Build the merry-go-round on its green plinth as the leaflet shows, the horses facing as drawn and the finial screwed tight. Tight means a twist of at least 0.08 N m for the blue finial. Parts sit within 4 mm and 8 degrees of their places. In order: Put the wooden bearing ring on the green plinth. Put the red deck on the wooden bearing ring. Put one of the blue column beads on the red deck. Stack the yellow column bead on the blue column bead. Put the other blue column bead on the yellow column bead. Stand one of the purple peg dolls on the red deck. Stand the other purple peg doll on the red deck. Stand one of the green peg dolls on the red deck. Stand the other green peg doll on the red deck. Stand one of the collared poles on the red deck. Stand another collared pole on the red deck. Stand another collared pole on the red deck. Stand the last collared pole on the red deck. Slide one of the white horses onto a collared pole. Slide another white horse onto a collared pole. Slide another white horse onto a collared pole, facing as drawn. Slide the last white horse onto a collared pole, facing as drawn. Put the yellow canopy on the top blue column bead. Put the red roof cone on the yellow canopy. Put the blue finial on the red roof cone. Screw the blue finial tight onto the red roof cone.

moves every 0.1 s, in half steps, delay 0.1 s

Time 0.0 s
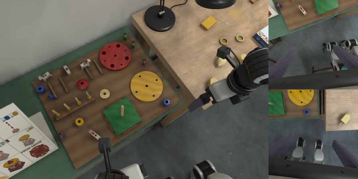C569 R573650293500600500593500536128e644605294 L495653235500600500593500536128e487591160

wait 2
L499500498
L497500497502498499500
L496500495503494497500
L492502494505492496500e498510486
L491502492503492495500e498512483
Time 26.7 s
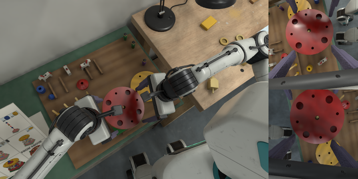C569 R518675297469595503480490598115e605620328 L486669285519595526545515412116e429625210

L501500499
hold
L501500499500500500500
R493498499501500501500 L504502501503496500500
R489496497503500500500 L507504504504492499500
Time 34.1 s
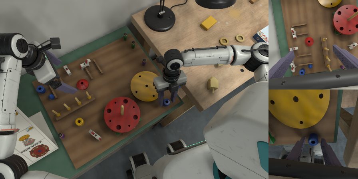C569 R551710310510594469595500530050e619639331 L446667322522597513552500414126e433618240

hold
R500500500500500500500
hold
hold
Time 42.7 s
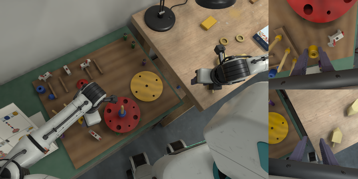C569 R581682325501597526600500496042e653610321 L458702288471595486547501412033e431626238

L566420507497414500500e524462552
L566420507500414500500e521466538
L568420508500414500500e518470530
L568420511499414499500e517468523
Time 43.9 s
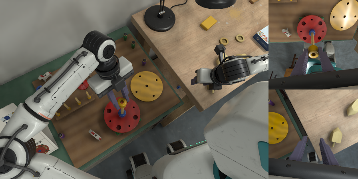C569 R581682325501597526600500496042e653610321 L499663295521595475576500565033e441607252

L500512500500498500500
hold
hold
hold
L500504497
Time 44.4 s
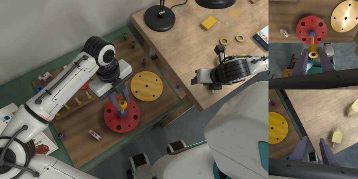C569 R581682325501597526600500496042e653610321 L499666295522595476575500566033e440608251

L501506496
L501508499
L500510500
L500512500
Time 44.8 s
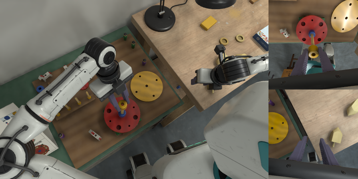C569 R581682325501597526600500496042e653610321 L499667294521595475575500566033e440609251

L500512500
L500512500
L500512500
L500510500
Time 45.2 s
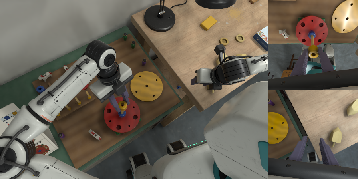C569 R581682325501597526600500496042e653610321 L499670294521595476575500566033e439610251

L500508500
hold
hold
L500502500
L500520500
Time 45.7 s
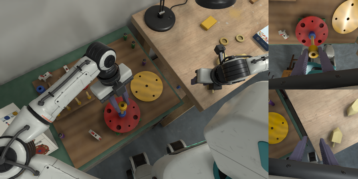C569 R581682325501597526600500496042e653610321 L499671294521595476575500566033e439610251

L500540500
L500558500
L500568500
L500564500e497520503
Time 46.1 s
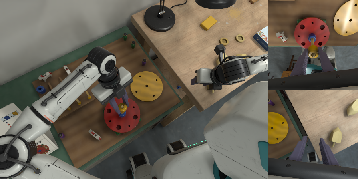C569 R581682325501597526600500496042e653610321 L499679295521595475575500566033e439614252

L500554500e499516504
L500538500e497510500
L500524500500500500510e499508501
L500510500
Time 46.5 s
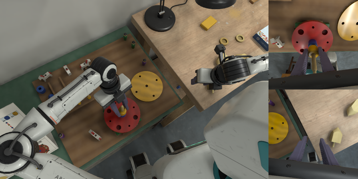C569 R581682325501597526600500496042e653610321 L499691294521595475575500566033e438618253

L500502500
hold
hold
hold
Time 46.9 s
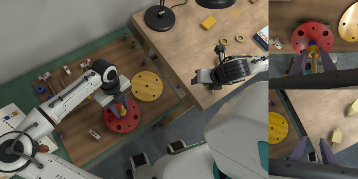C569 R581682325501597526600500496042e653610321 L499693294521594475575500566043e438619253

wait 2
L494474506
L484448516500502500500
L465430535500514500500
L443428554500530500500
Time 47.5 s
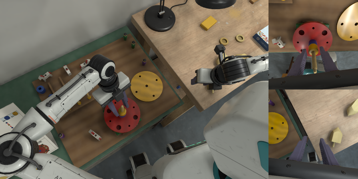C569 R581682325501597526600500496042e653610321 L498687296521595475576500565043e438617253

L421464571500550500500e531486545
L405508581500568500500e540504562
L397532583500578503500e544518566
L391538581501582501500e544520561
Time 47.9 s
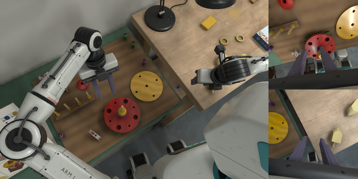C569 R581682325501597526600500496042e653610321 L481679311512594469594499535043e444615262

L383540569501584501500e537522548
L376540557501588504500e525522531
L368540538503588503500e504516507
L363540524503588503500e484512487
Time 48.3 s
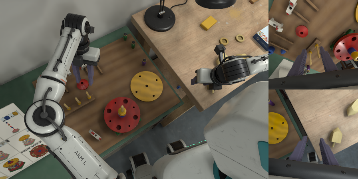C569 R581682325501597526600500496042e653610321 L456687326493594468596498473043e453619273

L360540507503586503500e465512465
L363538493503582503500e453508451
L370536486503578503500
L380532484503574503500
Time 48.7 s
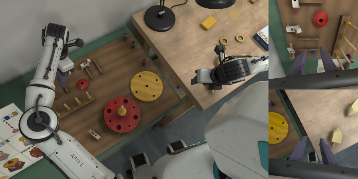C569 R581682325501597526600500496042e653610321 L427695328475595480561499421043e447622267

L405526487501558501500
L438518492501538501500
L469508497500520503500
hold
